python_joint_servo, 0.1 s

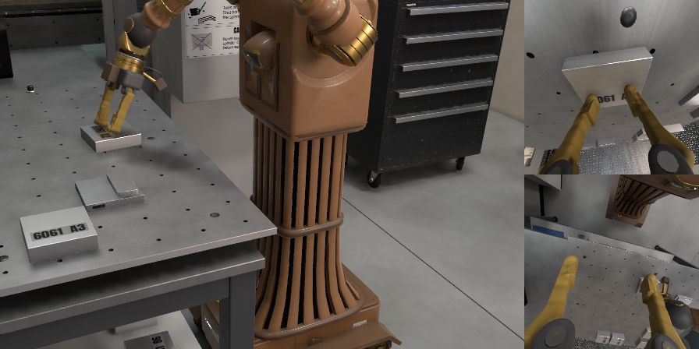R joints 136 32 86 99 131 103 -110, 362 -124 292, 0 0 -100, 0 100 0, 100. L joints 133 7 32 96 107 41 -95, 567 131 44, 43 12 -90, -26 96 1, 41. Torso joints 321. Camera 819 1378 511, -41 -81 -43, -90 44 3
right.servo_j([2.370, 0.557, 1.499, 1.721, 2.286, 1.804, -1.915])
right.gripper.move(0.100)
left.servo_j([2.317, 0.117, 0.554, 1.667, 1.867, 0.720, -1.652])
left.gripper.move(0.041)
torso.move(0.321)

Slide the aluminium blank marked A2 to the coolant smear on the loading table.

right.servo_j([2.367, 0.556, 1.498, 1.715, 2.284, 1.806, -1.920])
left.servo_j([2.209, 0.021, 0.625, 1.476, 1.926, 0.792, -1.701])
left.gripper.move(0.042)
